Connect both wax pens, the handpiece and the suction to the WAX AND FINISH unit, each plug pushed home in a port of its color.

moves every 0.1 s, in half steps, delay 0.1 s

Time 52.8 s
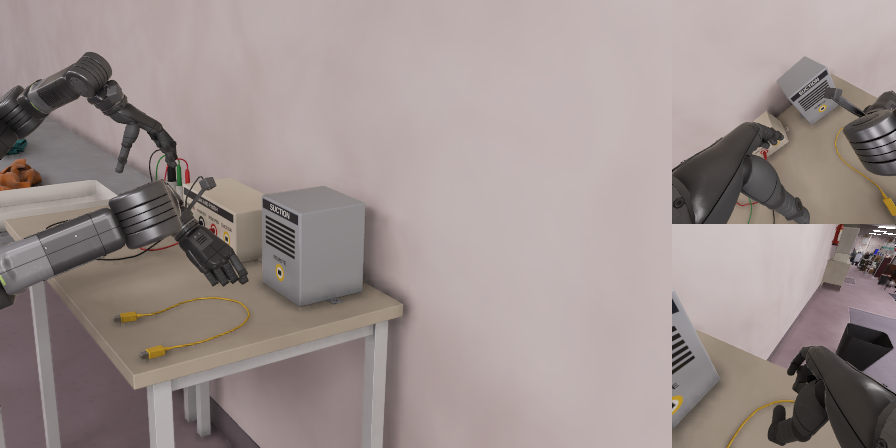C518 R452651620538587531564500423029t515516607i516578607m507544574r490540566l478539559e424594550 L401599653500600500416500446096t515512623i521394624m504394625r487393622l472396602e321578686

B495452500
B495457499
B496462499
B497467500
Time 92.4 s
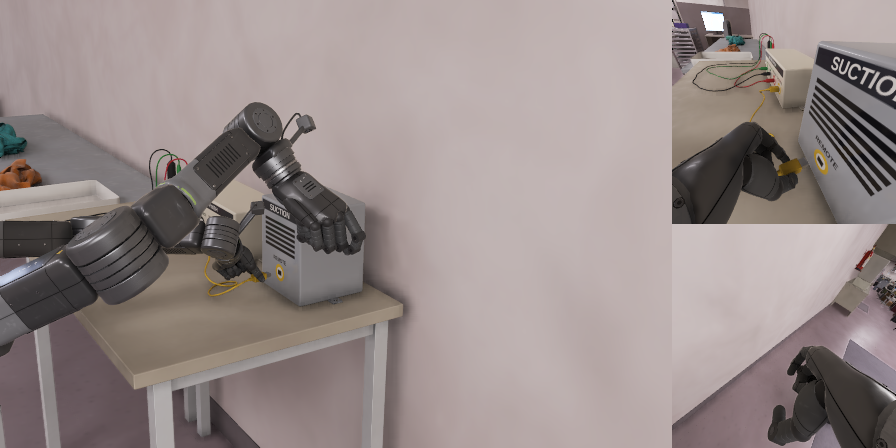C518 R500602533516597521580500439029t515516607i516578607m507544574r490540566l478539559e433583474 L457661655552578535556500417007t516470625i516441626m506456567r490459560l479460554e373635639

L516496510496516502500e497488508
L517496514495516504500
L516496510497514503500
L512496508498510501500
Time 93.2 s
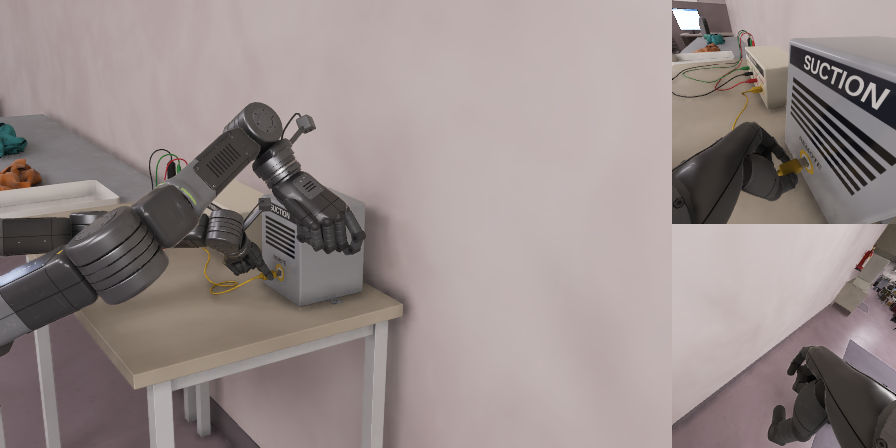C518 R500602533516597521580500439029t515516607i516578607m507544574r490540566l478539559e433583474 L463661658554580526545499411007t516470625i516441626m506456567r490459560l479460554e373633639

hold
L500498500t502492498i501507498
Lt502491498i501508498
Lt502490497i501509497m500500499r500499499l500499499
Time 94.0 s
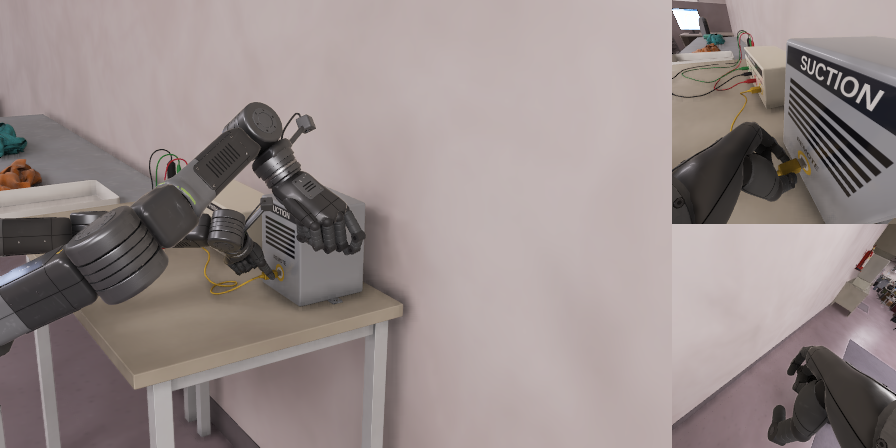C518 R500602533516597521580500439029t515516607i516578607m507544574r490540566l478539559e433583474 L464661659554580526546499411006t516469625i516441626m506455565r490458558l479459553e373632639

L501498502t505460480i508538477m500500499r500500499
L503498503m500500498r500499498l500499499
L506498504i509538477l500499499
L509500505t506461480
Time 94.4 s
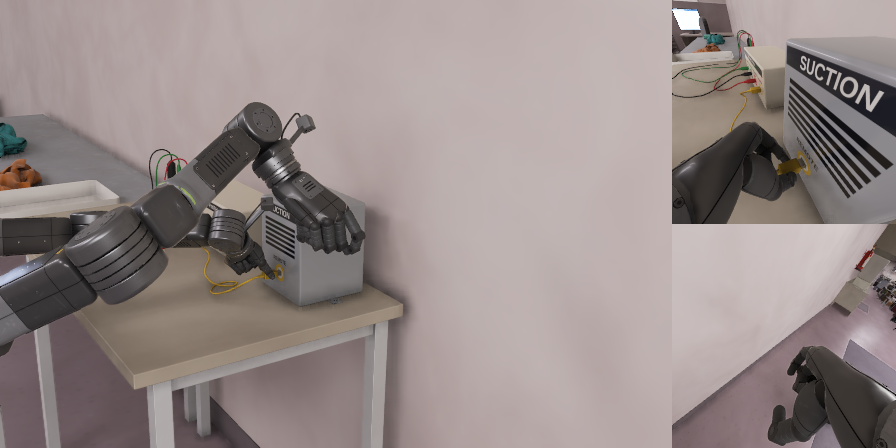C518 R500602533516597521580500439029t515516607i516578607m507544574r490540566l478539559e433583474 L464661659554580526546499411005t516468624i516441626m506455564r490457557l478459552e373632638

L509498505
L511498504
L511500506
L513500505
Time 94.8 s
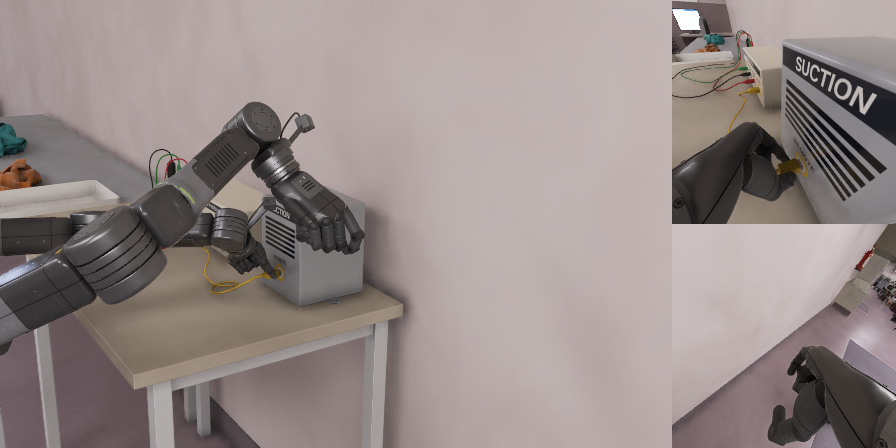C518 R500602533516596521580500439029t515516607i516578607m507544574r490540566l478539559e433583474 L465661660554580526546499411005t515467624i516441626m506455563r490457556l478458551e374632637

L513500505
L513500505
hold
Lt506461480
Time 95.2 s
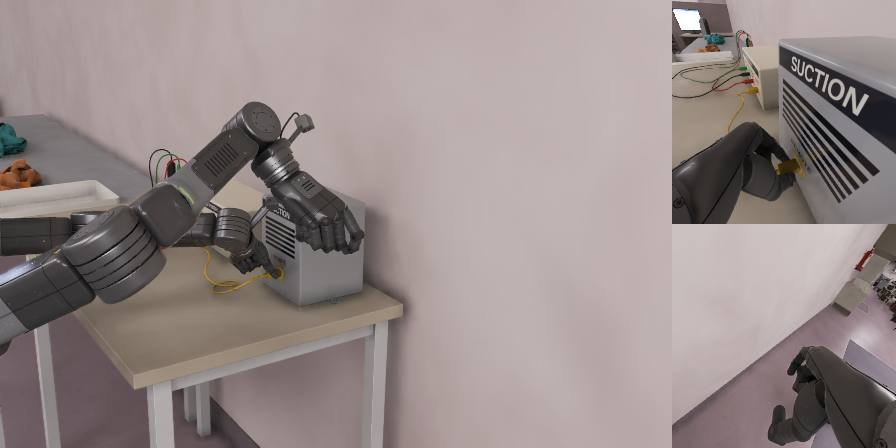C518 R499602533516596521580500439029t515516607i516578607m507544574r490540566l478539559e433583474 L466661660553580526546499411005t514467624i516441626m506455563r490457556l478458551e375631635

hold
hold
L505500502
L499500498
L497502497
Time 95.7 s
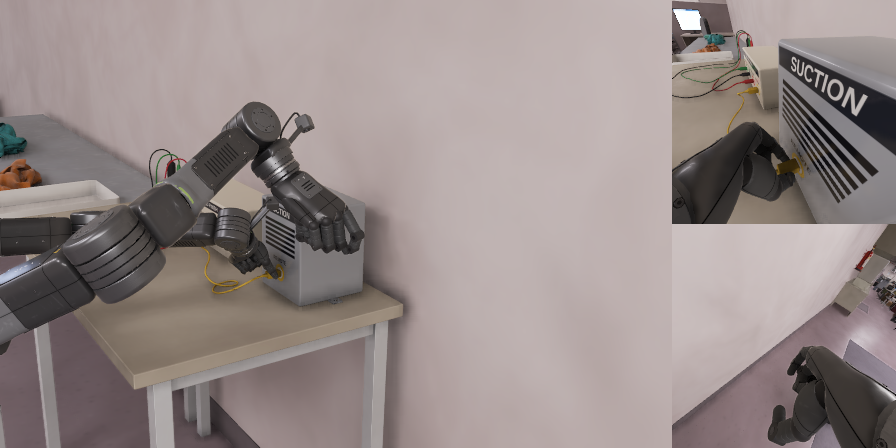C518 R500602533516596521580500439029t515516607i516578607m507544574r490540566l478539559e433583474 L466661660553580526546498411005t514467624i516441626m506455563r490457556l478458551e375631635

L494500496
hold
hold
hold
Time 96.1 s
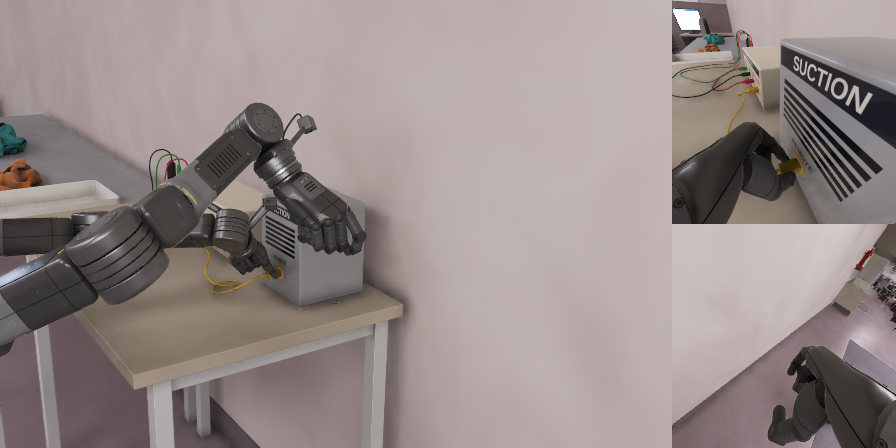C518 R500603533516597521580500439029t515516607i516578607m507544574r490540566l478539559e433583474 L466661660554580527546499411005t515467624i516441626m506455563r490457556l478458551e374632637

L499500498t501479492i504521491
Lt499500500i500501500
L499498498t500501500i500499500
L497494499t500501500i499499500
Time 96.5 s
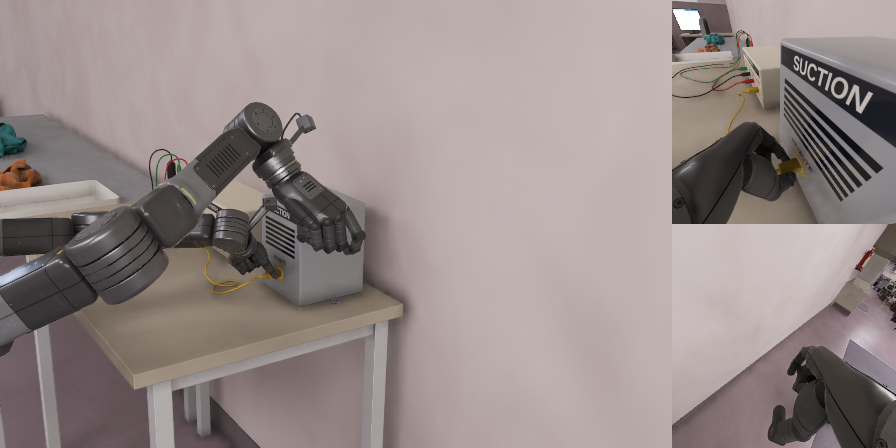C518 R500602533516596521580500439029t515516607i516578607m507544574r490540566l478539559e433583474 L465661660554580527546499411006t516468624i516440626m506455563r490457556l478458551e374632637

L491480495500502500500t500501499i499499499
L482462490500506500500t500502499i500498499
L467448480500508500500t500508500i500492499m500502503r500502503l501502502
L452446471500508500500t500512500i500487500m500502505r500503504l500501503e475482538
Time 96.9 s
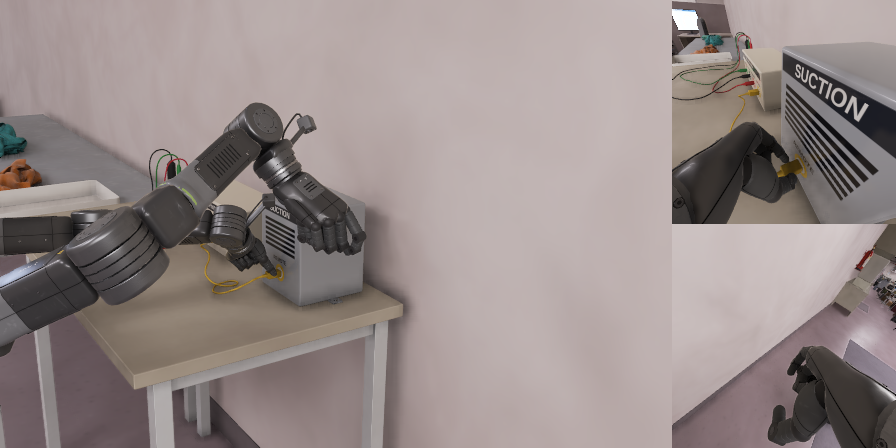C518 R500603533516597521580500439029t515516607i516578607m507544574r490540566l478539559e433583474 L464657659554580525544499410009t516470624i515438625m506455563r490457556l478458551e373631639

L444448464500508500500t500515500i500484500m500501507r500502507l501502506
L441450463500508500500t500512500i500488500m500500506
L444452464500506500500m500499506r500500504l500500503
L448458467501506502500l500500502
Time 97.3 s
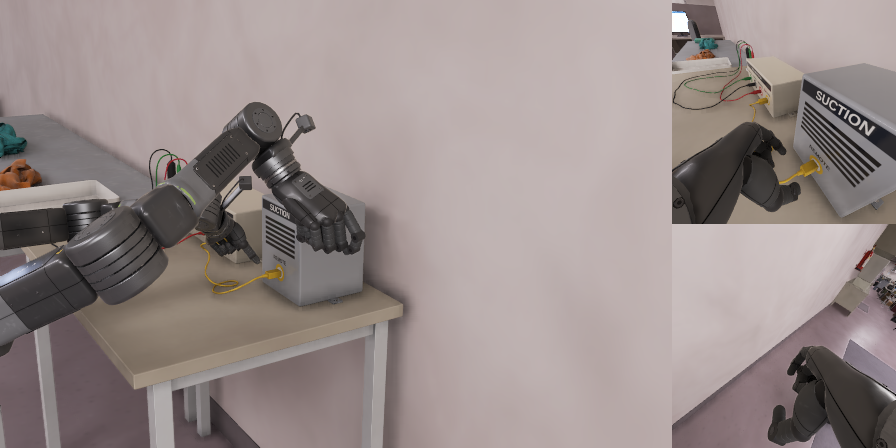C518 R500602533516596521580500439029t515516607i516578607m507544574r490540566l478539559e433583474 L454647652556580522538499408031t515485624i515421625m506457570r490460563l479461557e367628647

L462470475501508502500t500501500r500500502l500500502e484484518
L476482487501508502500m500500501e487486515
L490490493e495496504
Lr500500501e500502500
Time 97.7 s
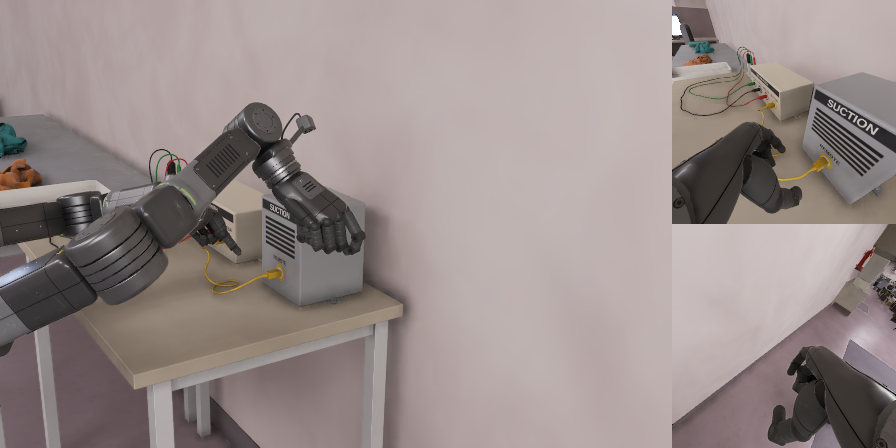C518 R500602533516597521580500439029t515516607i516578607m507544574r490540566l478539559e433583474 L445640647557580520533500406036t515488624i515419625m506456574r490460565l479461559e363626652

hold
hold
L497498499
hold
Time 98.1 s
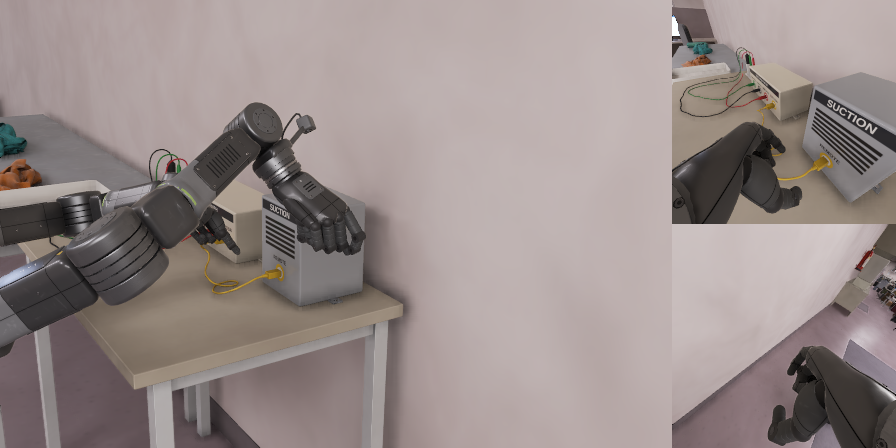C518 R500603533516597521580500439029t515516607i516578607m507544574r490540566l478539559e433584474 L445640647557580520533500406036t515488624i515419625m506456574r490460566l479461559e363626651

hold
hold
hold
hold
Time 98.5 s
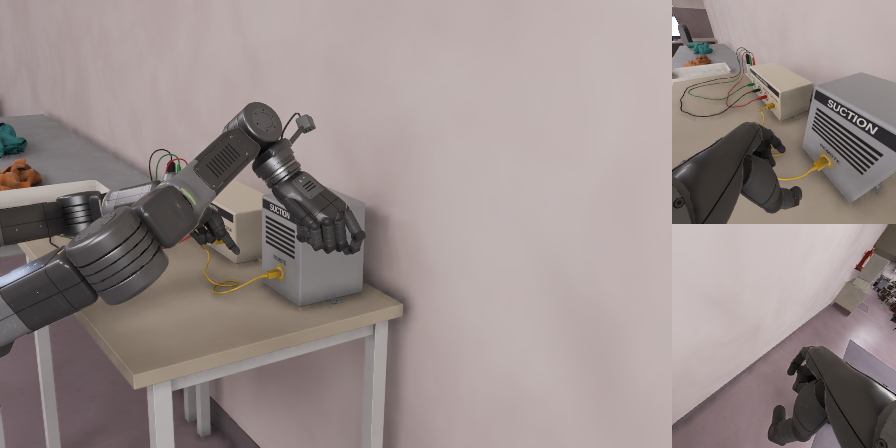C518 R500602533516597521580500439029t515516607i516578607m507544574r490540566l478539559e433584474 L445640647557580520533500406036t515488624i515419625m506456574r490460566l479461559e363626651

hold
hold
hold
hold
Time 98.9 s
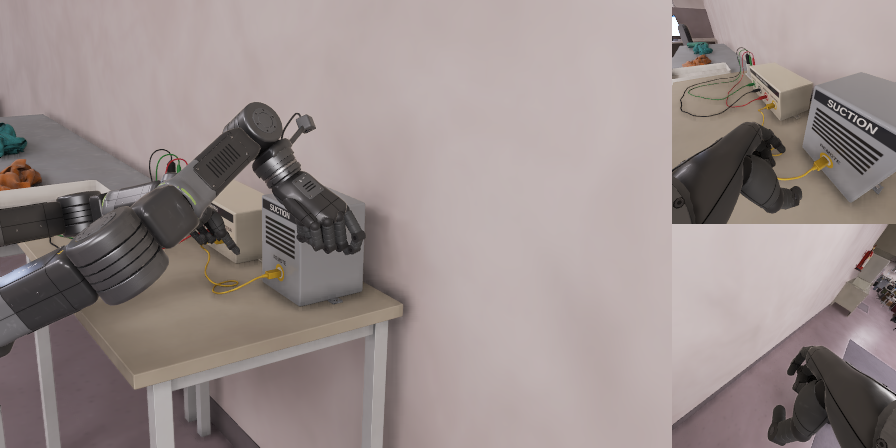C518 R500602533516597521580500439029t515516607i516578607m507544574r490540566l478539559e433584474 L445640647557580520533500406036t515488624i515419625m506456574r490460566l479461559e363626651

done
